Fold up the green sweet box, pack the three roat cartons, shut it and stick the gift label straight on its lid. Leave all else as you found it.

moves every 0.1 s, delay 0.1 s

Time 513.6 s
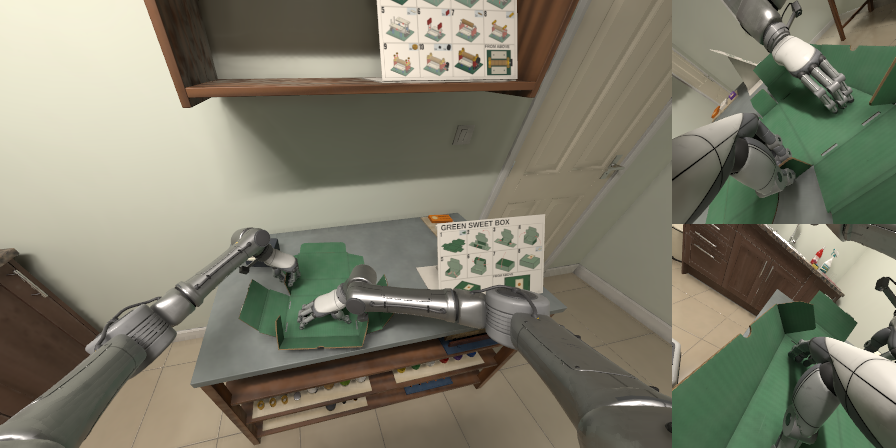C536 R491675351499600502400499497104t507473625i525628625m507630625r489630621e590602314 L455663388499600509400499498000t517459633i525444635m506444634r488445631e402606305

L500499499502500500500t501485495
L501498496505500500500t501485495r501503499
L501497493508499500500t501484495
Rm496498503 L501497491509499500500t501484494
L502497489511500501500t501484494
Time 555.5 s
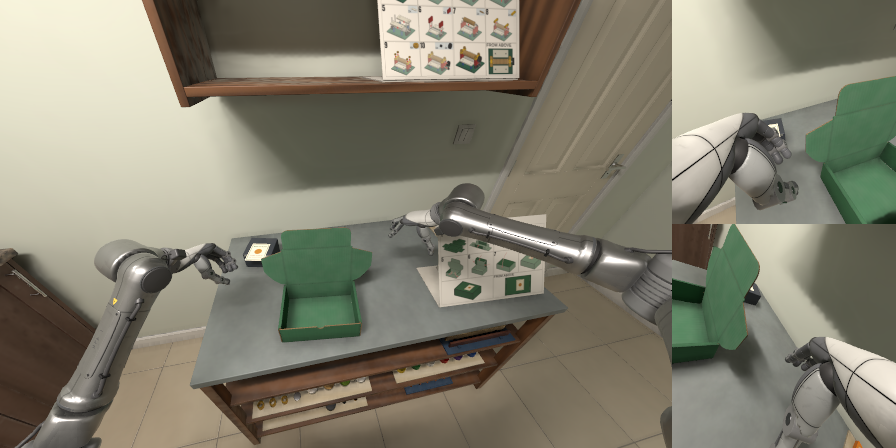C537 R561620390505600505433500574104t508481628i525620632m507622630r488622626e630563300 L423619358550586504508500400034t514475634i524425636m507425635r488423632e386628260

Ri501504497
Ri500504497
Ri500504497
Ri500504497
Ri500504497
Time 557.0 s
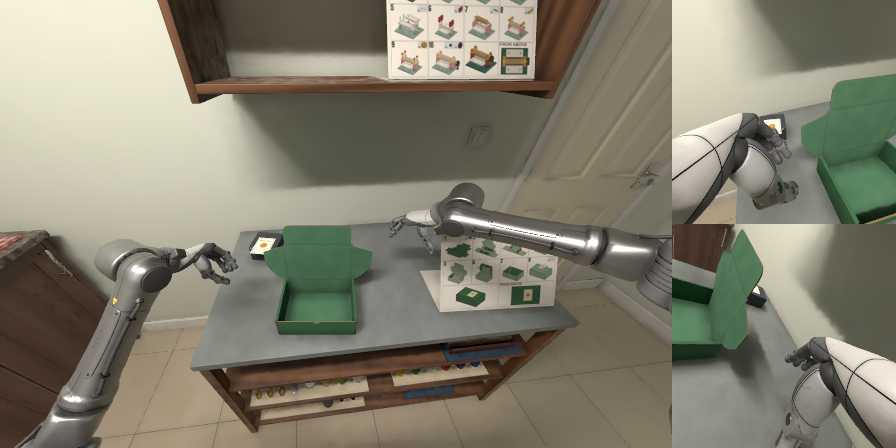C537 R561619390505600504433500574104t508481628i525620632m507622630r488622626e631559300 L424619358550586504508500400034t514475634i524425636m507425635r488423632e387628260

Ri500504497 B490445544
Ri501504497 B489440548
Ri501504497 B489437552
Ri500504497 B489433555
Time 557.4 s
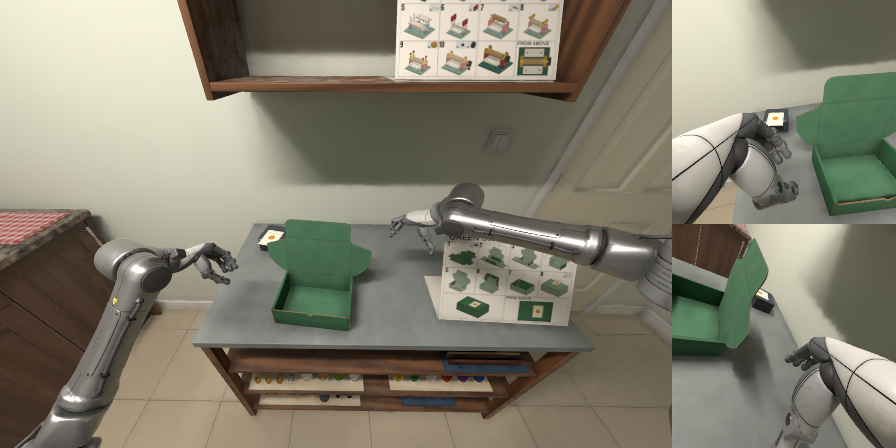C537 R561619390505600504433500574104t508481628i525620632m507622630r488622626e632559303 L424619358550586504508500400034t514475634i524425636m507425635r488423632e389628258

Ri500504497 B489430557
Ri500504497 B488427559
Ri501504497 B488426560
Ri500504497 B488425561
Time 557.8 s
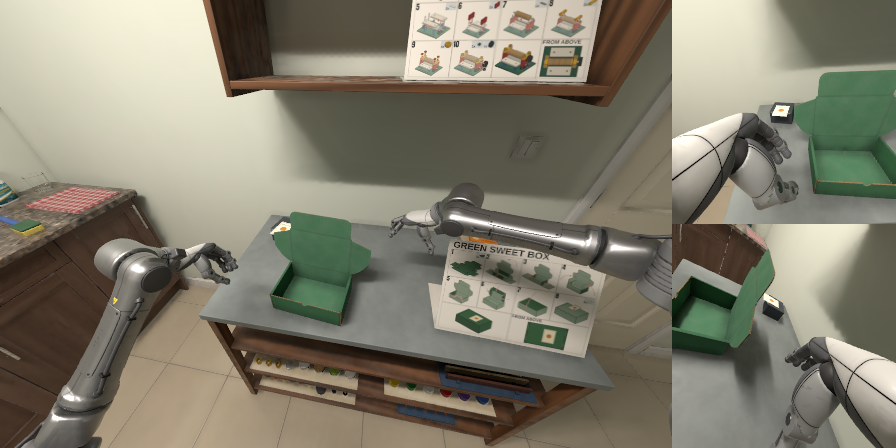C537 R561619390505600504433500574104t508481628i525620632m507622630r488622626e632559303 L423619358550586504508500400034t514475634i524425636m507425635r488423632e390628257

Ri500504497 B488424562
Ri500505497 B488423563
Ri501505497 B488424562
Ri501504497 B488425561
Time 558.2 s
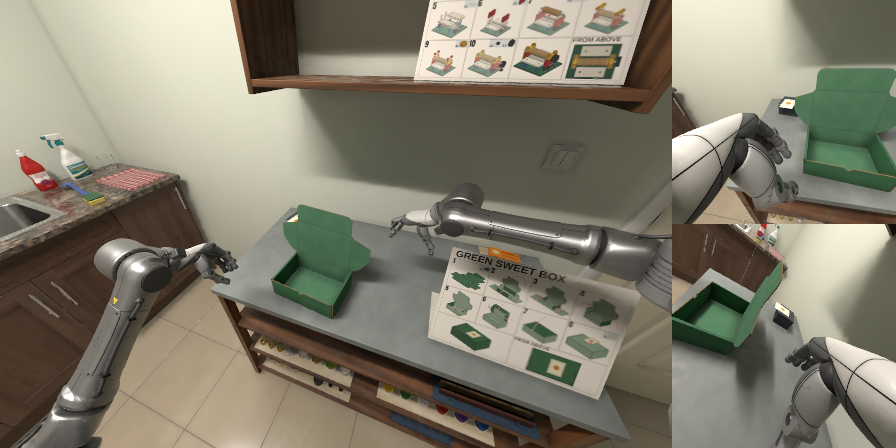C536 R561619390505600504433500574104t508481628i524620632m507622630r488622626e632559303 L423619358550586504508500400034t514475634i524425636m507425635r488423632e389628258

R500499499i500504497 B489426559
Ri500504497 B489428558
Ri500504497 B489432556
Ri501504497 B489436553
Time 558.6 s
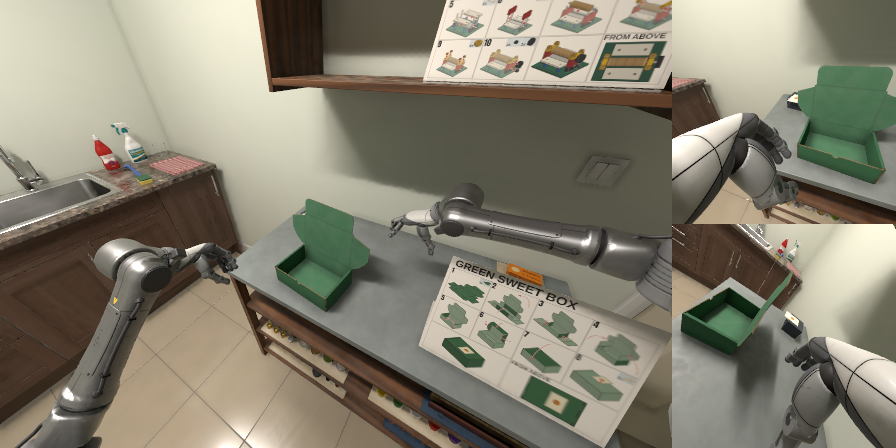C536 R560620390505600504433500574104t508481628i524620632m507622630r488622626e629559301 L423619358550586504508500400034t514475634i524425636m507425635r488423632e386628261

Ri501504497 B490439550
Ri500504497 B490442547
Ri500504497 B490447543
Ri500504497 B491453538
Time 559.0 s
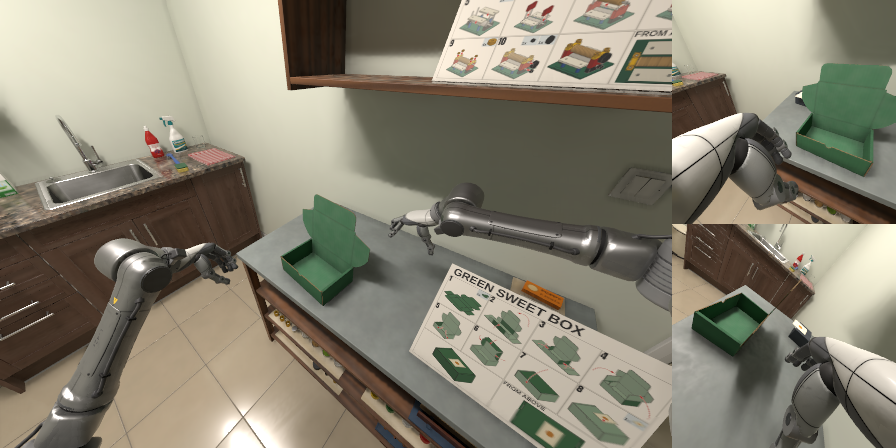C537 R561620390505600504433500574104t508481628i525620632m507622630r488622626e630559301 L423619358550586504508500400034t514475634i524425636m507425635r488423632e386628260

Ri500504497 B493458534
Ri500504497 B494464530
Ri501504497 B494470525
Ri501504497 B495476519
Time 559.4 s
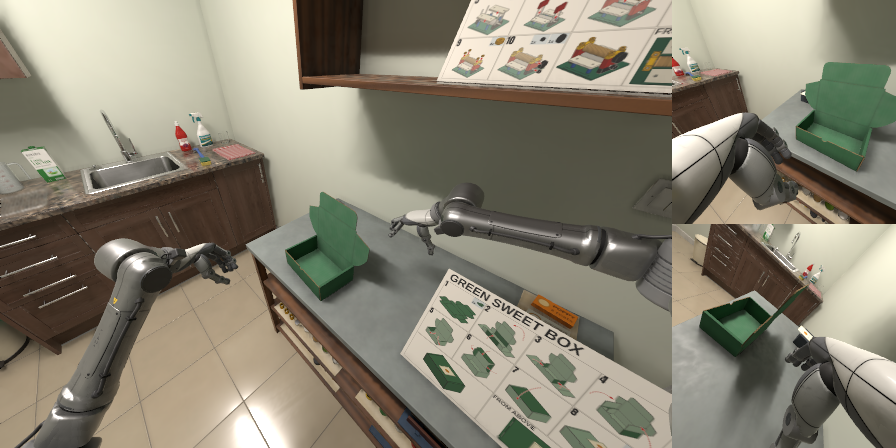C537 R560620390505600504433500574104t508481628i524620632m507622630r488622626e629559301 L423619358550586504508500400034t514475634i524425636m507425635r488423632e386628260

Ri501504497 B496482514
Ri500504497 B498489509
Ri500504497
Ri500504497
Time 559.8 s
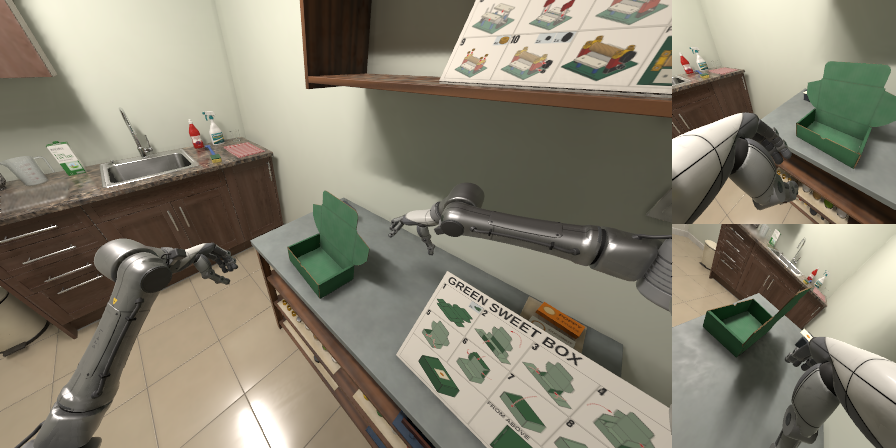C536 R560619390505600505433500574104t508481628i525620632m507622630r488622626e629559301 L423619358550587504508500400034t514475634i524425636m507425635r488423632e386628261

Ri500504497
Ri500504497
Ri500504497
Ri501504497
